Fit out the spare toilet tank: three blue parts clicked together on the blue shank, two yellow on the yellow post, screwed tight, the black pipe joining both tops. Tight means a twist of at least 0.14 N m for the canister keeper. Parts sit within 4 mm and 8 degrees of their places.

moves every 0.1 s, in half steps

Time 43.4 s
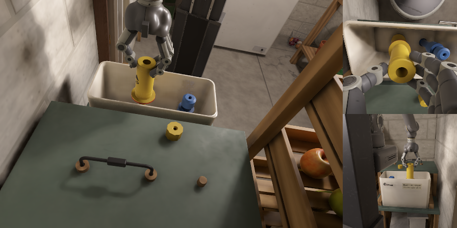C549 R497600378503600499600497494051t500465675i530527677m500539679r470526677e528447420

R500538500t500509499i500499500m500484496
R500552500
R500570500
R500582500e465554456
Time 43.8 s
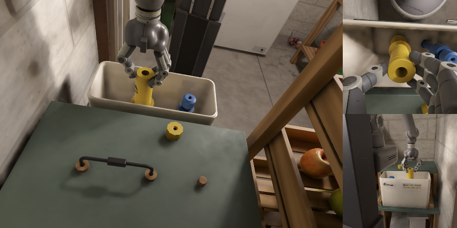C549 R497612378503600500600497494051t500465676i530526677m500538679r470526677e523455413

R500592500e460564454
R501596502e454570456
R501598502e451576459
R500594500497500499500e454576466
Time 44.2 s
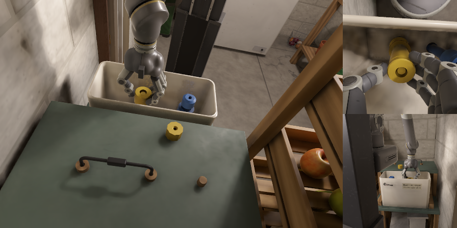C549 R497634378503600500600497494051t500465676i530526677m500538679r470526677e514471402

R500570500
R500542500
R501522502
R501512502t500508499m500489498
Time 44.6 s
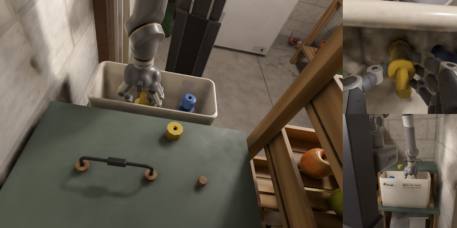C549 R497645378503600499600497494051t500465676i530526677m500539679r470526677e509480398

R500504500t500503499m500496499
Rt500499500i500501500m500501500r500501500
Rt500497500i500502500m500501500r500502500
R500500500t500496500i500504500m500502500r500504500
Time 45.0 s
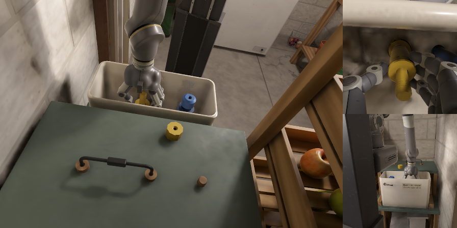C549 R497646378504600499600496494054t500464676i530527677m500541679r470527677e509481399

Rt500495500i500505500m500503500r500505500
Rt500492500i500514501m500508500r500513501
Rm500505500r500513501
Ri500509501m500501500
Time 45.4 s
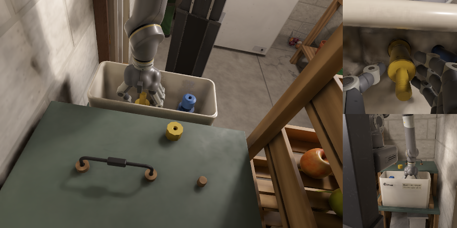C549 R497646378504600499600496494065t500458676i530536678m500546679r470536677e508481399

R500486500i500504500m500496499
R500458500i500502500
R500430500
R501410502
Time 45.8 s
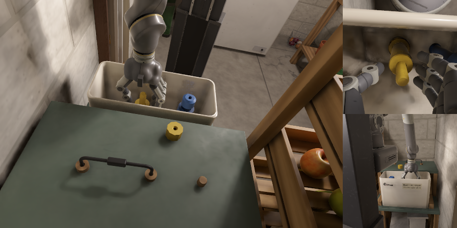C549 R497637378504600499600496494065t500455676i530542678m500543678r470542678e511473402

R504404492
R514408472501498502500e572438523
R527420452503496503500t500502500i500499500r500499500e583456511
R537434432503496503500t500505499i500497500m500498500r500498500e580476502
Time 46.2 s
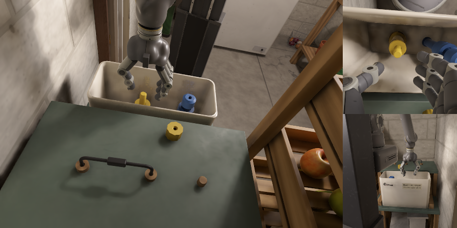C549 R499619374503600498600497495065t500455676i530542678m500543678r470542678e525459408

R542448422501496504500t500502500i500499500m500499500r500499500e576490495
R545456417501496504500t500506500i500497500m500496500r500497500
R546462414501496504500t500499500i500501500m500499500r500500501
R548470413501496504500i500501500
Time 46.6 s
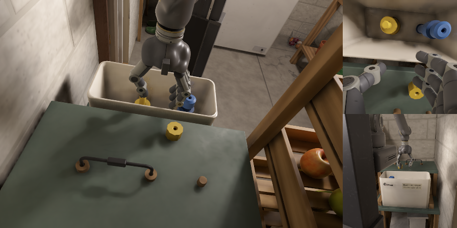C549 R510606354500600499600500498058t500459676i530540678m500541678r470540678e540458407

R546478414501496504500i500501500r500501500
R544488419499496504500
R538502433499496503500
R525518454499496503500
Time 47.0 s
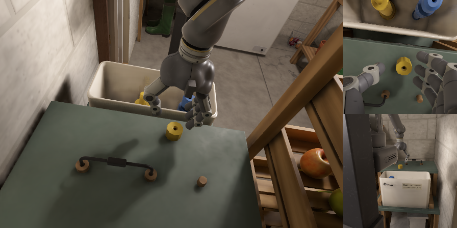C549 R520603337497600500600503501061t500457675i530541678m500541678r470541678e548464401

R513522475499496503500
hold
hold
R500500500500500500500
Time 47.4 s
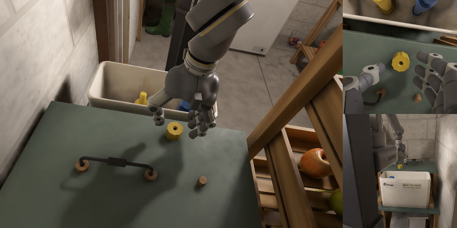C549 R521606334496600500600504503061t500457675i530541678m500541678r470541678e549467399

R500500500e508504499
hold
hold
R498510501
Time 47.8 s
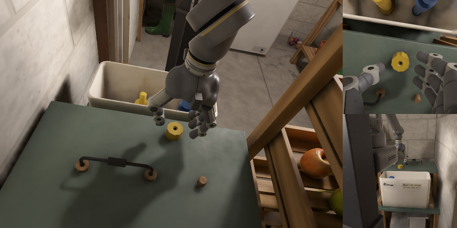C549 R522606334496600500600504503061t500457675i530541678m500541678r470541678e550468399

R497524499
R497530499
R500530500t500504500i500496500m500496500r500496500
R501526502t500512500i500488500m500488500r500488500
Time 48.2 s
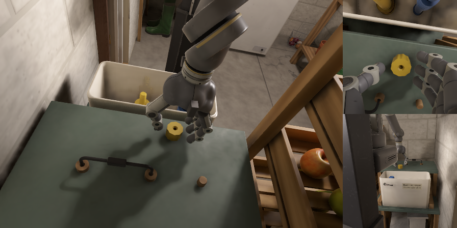C549 R521612334496600500600504503060t500457675i530540678m500540678r470540678e550471397

R501520502i500488500m500488500r500488500
R500510500t500511500i500488500m500488500r500488500
R500506500t500508500i500494500m500494500r500498500
Rt500502499i500500499m500499499r500500499
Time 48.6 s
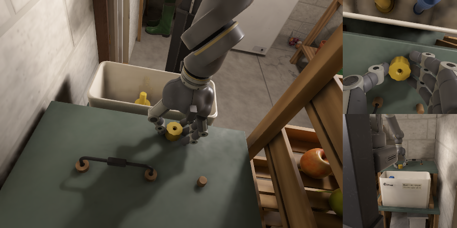C549 R521615333496600500600504503040t500467676i530528678m500530678r470528678e549473396

Rt500505498i500501499m500497498r500500499
Rt500507497i500499499m500494498r500497499
hold
R497498505t500507499i500497500m500492499r500497500
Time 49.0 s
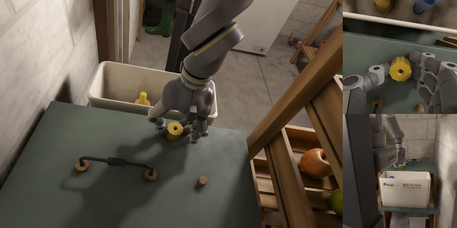C549 R521615334496600500600504503039t500470675i530527677m500532678r470526677e549473396

R486486521
R471474541i500498500m500491499r500498500
R455472565499500498500t500507499i500498500m500489498r500498500
R446480582i500498500r500498500e462452533
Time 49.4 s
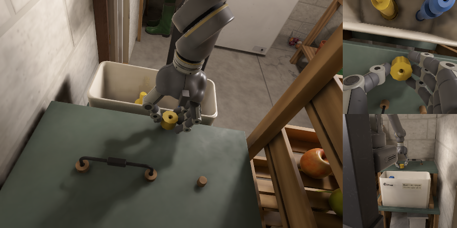C549 R515611342496600500600504503038t500471675i530524677m500532679r470524677e545466400

R442488590501500497500e458458532
R443496592501500497500t500508498i500498500m500488497r500498500e451464532
R448506588501500496500e450474526
R453512578e452486520
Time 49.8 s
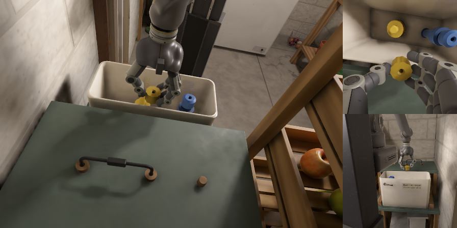C549 R503610362499600499600501503038t500471675i530522677m500532679r470522677e534458407

R468522556501500497500
R482528537
R493518519
Ri500499500m500487497r500499500
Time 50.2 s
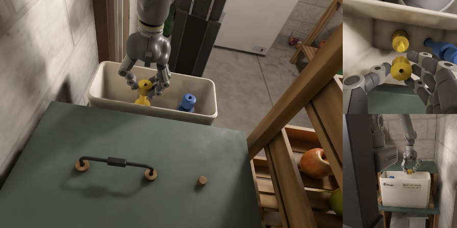C549 R498615372500600500600500503038t500471675i530521677m500532679r470522677e527458408

hold
hold
R497508511
R497516522
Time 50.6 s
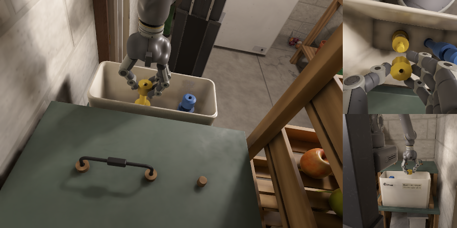C549 R498615373500600500600500503038t500471675i530521677m500532679r470521677e527458408

R496520527
R497522524
R499522517
R499516509
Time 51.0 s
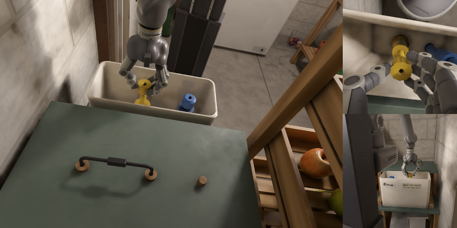C549 R498620377500600500600500503038t500471675i530521677m500532679r470521677e523460407

R499514504
R501516502
R500514500
R500510500
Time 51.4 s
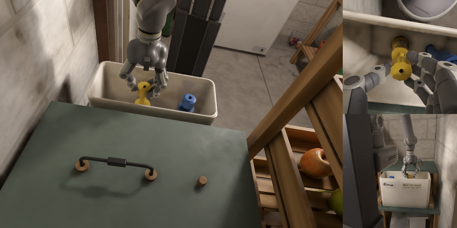C549 R498624378500600500600500503038t500471675i530521677m500532679r470521677e521462406

R503508501
R504508501
hold
hold
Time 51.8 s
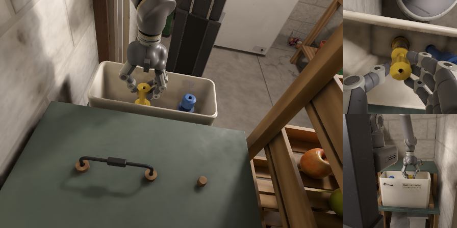C549 R498625378500600500600500503038t500470676i530521677m500531678r470521677e521463405

hold
R503502501499546498500t500511497m500487497
R503502501499592498500t500512497i500499499r500499499e535508485
R504504499500608500500
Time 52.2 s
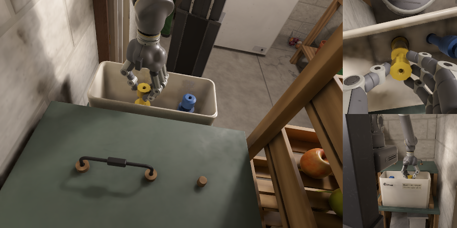C549 R498625378500600500592500460037t500470676i530520676m500531678r470520676e524464404

R504502499503610501500m500486497
R504502499502610499500i500499500r500499500
R504504499500610500500
R504504499500610500500
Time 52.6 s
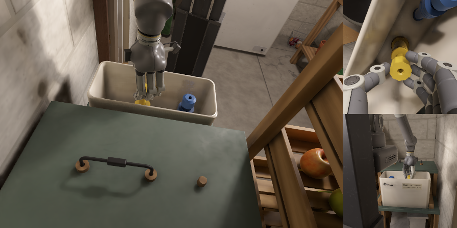C549 R498625379500600500531500405037t500470676i530519676m500531679r470519676e534467400

R503502497500608500500e557522480
R501504497500608500500
R501504497500610500500
R501502497500610500500e558532484
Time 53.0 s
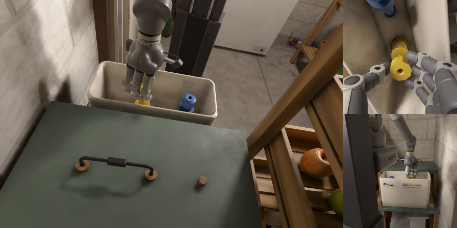C549 R498625379500600500460500408037t500470676i530519676m500531679r470519676e545471396

R501504496500608500500
R501504496501608502500
R499504496500610500500
R499502498500608500500e546536487
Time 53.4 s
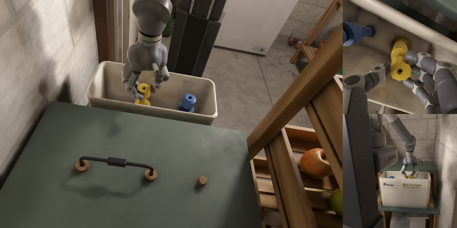C549 R498625378500600500402500478037t500470676i530519676m500531679r470519676e557478394

R497502499500604500500
R497504499500604500500
R497504499500604500500e537538492
R497502499500604500500
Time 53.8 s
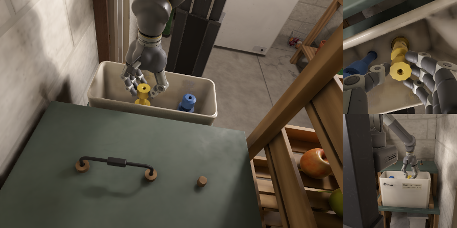C549 R498625378500600500416500554037t500470676i530519676m500531679r470519676e566485392

R498502501500604500500
R498504501500604500500
R498504501500604500500e534540495
R498502501500602500500
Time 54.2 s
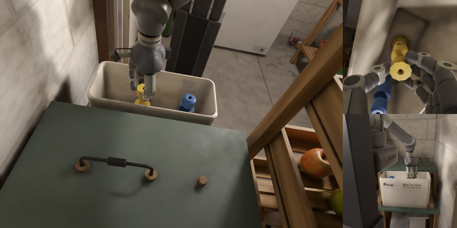C549 R498625378500600500480500598037t500470676i530519676m500531679r470519676e573493391

R499504503500600500500
R499504503500600500500
R501502502500600500500e525538500
R501504502500598500500t500508498m500491498
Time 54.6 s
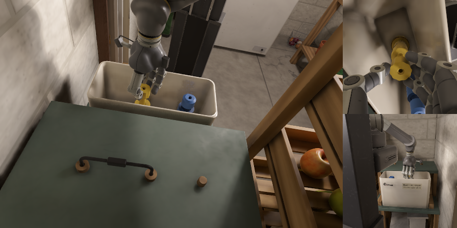C549 R498626378500600500545500589037t500470676i530519676m500531679r470519676e578500391

R501504502500596500500t500502500m500498500
R501502502500582500500t500499500i500501500m500501500r500501500
R501504502500546500500t500498500i500503500m500502500r500503500
Rt500497500i500504500m500503500r500504500
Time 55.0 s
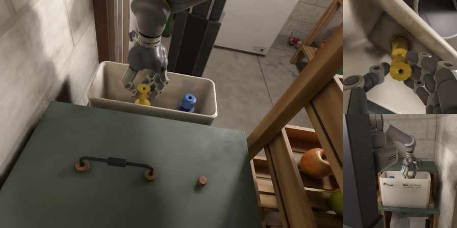C549 R498626378500600500586500552041t500468676i530520676m500533679r470520676e581505391

Rt500495500i500508501m500505500r500508501
Rt500490499i500514501m500506499r500514501
Rt500493499i500513501m500503499r500513501
R502498499500494500500t500497500i500509501r500509501
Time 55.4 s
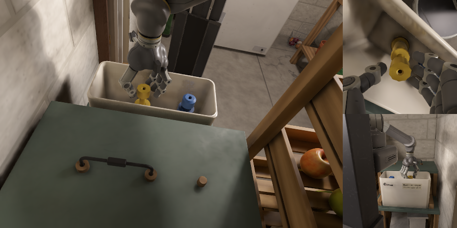C549 R498626378500600500586500552054t500460676i530534677m500538678r470534677e581505391

R500498500500458500500m500499500e494490500
R500500500500420500500
R500500500500404500500i500501500r500501500
R500500500500402500500
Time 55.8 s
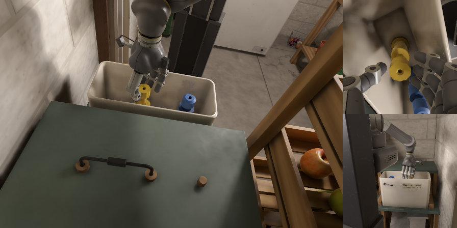C549 R498626378500600500541500591053t500460676i530536678m500537678r470536678e579501391

R500500500500404500500e477472499
R500500500500404500500
R500500500500402500500
R500498500500398500500e475472502
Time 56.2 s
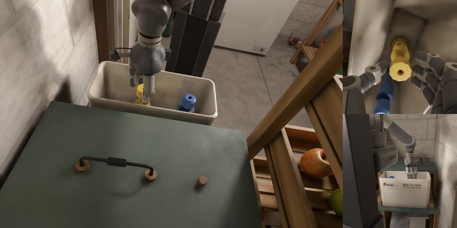C549 R498626378500600500467500594053t500461676i530537678m500537678r470537678e573493391

R500498500500398500500
R501500502500398500500e449450506
R500500500500398500500
R497498499500398500500
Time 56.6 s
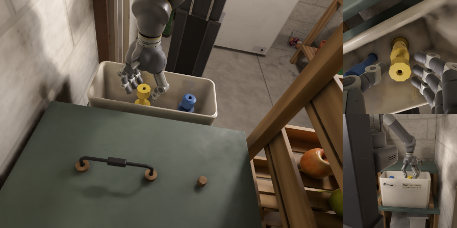C549 R498626378500600500410500543053t500461676i530537678m500537678r470537678e564484392

R500500500500398500500
R502500499500396500500
R500500500500394500500
R499500503502392499500
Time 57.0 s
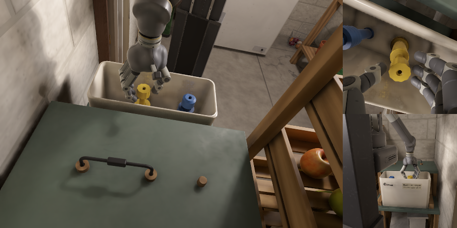C549 R498626378500600500407500463053t500461676i530537678m500537678r470537678e554477394

R501500502502392499500
R500498500500394500500
R500498500500394500500e450472516
R500500500499394498500
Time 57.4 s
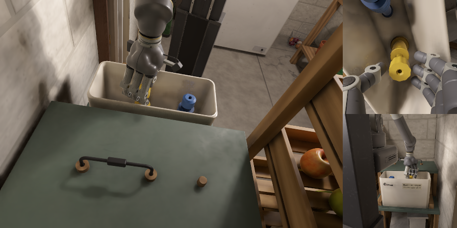C549 R498626378500600500465500406053t500461676i530537678m500537678r470537678e542470397

R500500500499394498500
R498500501500394500500e454484515
R500500500500392500500
R502500499500392500500
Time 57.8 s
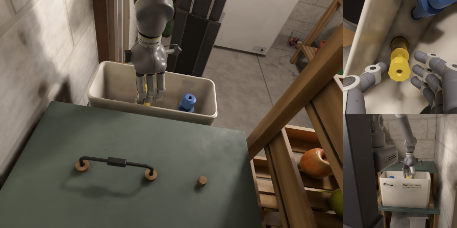C549 R498626378500600500537500407053t500461676i530537678m500537678r470537678e531466401

R500500500500394500500
R499500503500394500500
R500500500500396500500t500505500i500495500m500495500r500495500e467494515
R500498500500402500500t500512500i500488500m500488500r500488500
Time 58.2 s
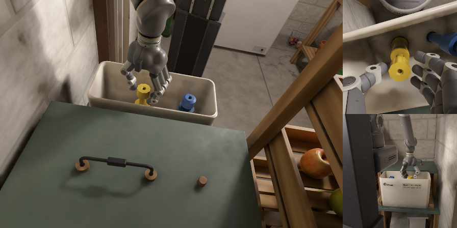C549 R498626378500600500596500473048t500463676i530534678m500534678r470534678e521464404

R500498500500416500500t500512500m500488500
R500500500500452500500t500502500i500499500m500499500r500500501
R500502500500498500500t500504498i500501500m500498499r500501500
R500502500500552500500t500509497i500499499m500495498r500499499
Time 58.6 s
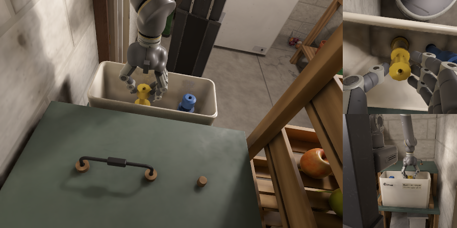C549 R498626378500600500600500494040t500468676i530529678m500531678r470529678e518464406

R500502500500592500500t500512496i500496499m500493498r500496498
R502500499500606500500e543506482
R502500499500608500500t500512497i500496499m500490498r500496499
R504500499500608500500
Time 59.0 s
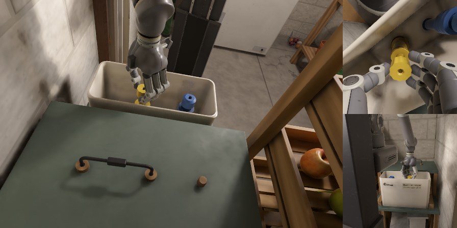C549 R498626378500600500573500431038t500470675i530525677m500531678r470525677e525465403

R504500499500608500500e550512480
R502500499500608500500
R501500497500608500500
R501500497500608500500e559522481
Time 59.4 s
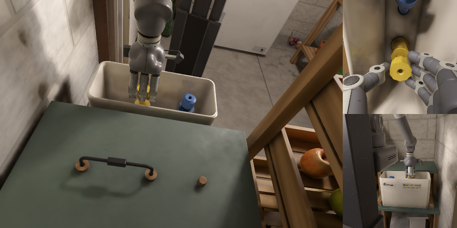C549 R498626379500600500488500401038t500470676i530523676m500531678r470523676e535468399

R501500497500608500500
R501500496500608500500m500489497
R501500496500608500500
R499500496500608500500e558532484
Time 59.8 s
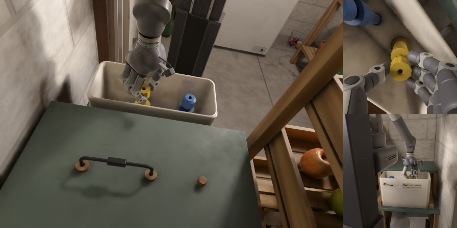C549 R498626379500600500418500443038t500470676i530523676m500531678r470523676e547473395

R499500496500608500500
R499500498500608500500
R497500499500608500500
R497500499500606500500
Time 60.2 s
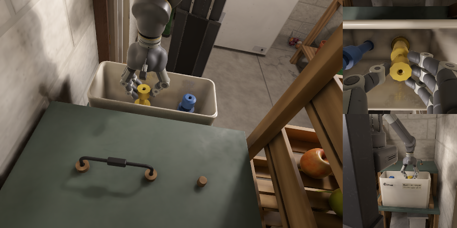C549 R499627378501600500401501512038t500470676i530523676m500531678r470523676e558480393

R497500499501604502500e544536492
R497500499500602500500
R498500501500602500500e536536495
R496500501500604500500i500498500m500487497r500498500
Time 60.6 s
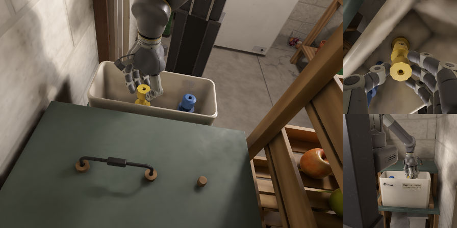C549 R499627378500600500447500585038t500470676i530523676m500532678r470523676e567488391

R498500501500602500500
R499500503500600500500
R499500503500598500500e529534497
R499502503500598500500
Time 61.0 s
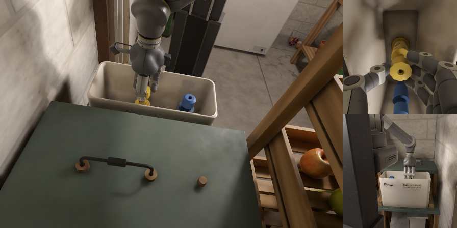C549 R498627378500600500512500599038t500470676i530521676m500531678r470521676e573495391

R499500503500598500500
R501500502500596500500t500506499m500493499
R501502504502594499500t500501500m500499500e525534500
R501500504502574499500t500499500i500502500m500501500r500502500
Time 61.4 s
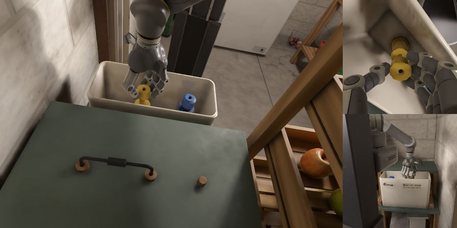C549 R498627378500600500581500559040t500469676i530521676m500532679r470521676e578502390

R503500501500536500500t500498500i500503500m500503500r500503500
R501502502t500497499i500505500m500504499r500505500
Rt500494500i500510501m500507500r500510501
R500500500500500500500t500492499i500511501m500505500r500511501
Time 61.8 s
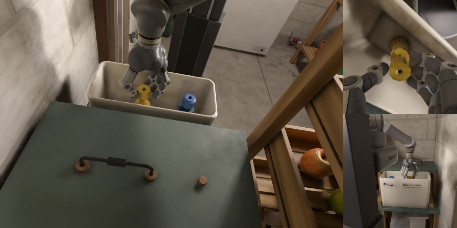C549 R498627378500600500586500551050t500464676i530529677m500537678r470529677e580503391

Rt500494500i500509501m500501500r500509501
Rt500498500i500506501r500506501
R500500500500480500500
R500500500500440500500
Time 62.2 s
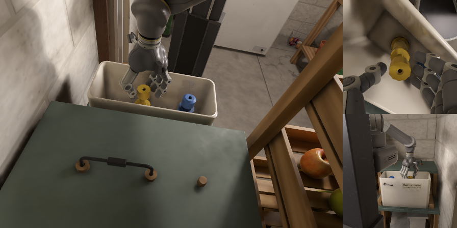C549 R498627378500600500579500562054t500461676i530536678m500538678r470536678e579502391

R498500501500412500500
R500500500500404500500
R500500500500402500500e479474500
R500498500500402500500
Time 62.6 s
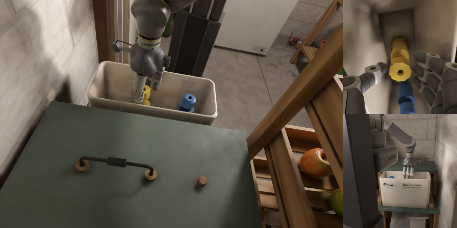C549 R498627378500600500525500597053t500461676i530536678m500538678r470536678e574496390

R500498500500402500500
R501500502500402500500
R501500502500400500500e447448506
R500500500500398500500
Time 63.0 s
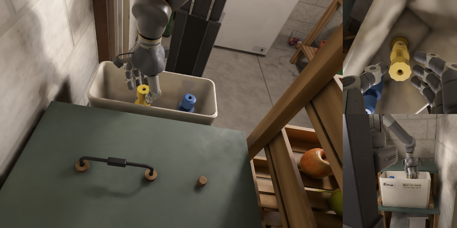C549 R498627378500600500443500582053t500461676i530536678m500538678r470537678e566487391

R497498499500398500500
R500498500500396500500
R502500499500394500500
R500500500500394500500
